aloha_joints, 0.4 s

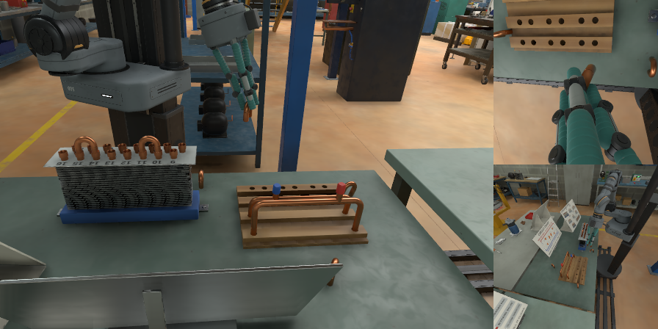R joints -15 -87 23 96 -14 47 22, 119 498 244, -5 34 -94, 93 -32 -17, 18. Torso joints 754. Base. Camera 773 774 483, -80 -34 -49, -41 91 3
[-0.260, -1.524, 0.397, 1.680, -0.249, 0.827, 0.379, 0.14, 0.754, 0.000, 0.000, 0.000]

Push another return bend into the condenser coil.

[-0.095, -1.547, 0.210, 1.835, -0.222, 0.867, 0.276, 0.11, 0.754, 0.000, 0.000, 0.000]
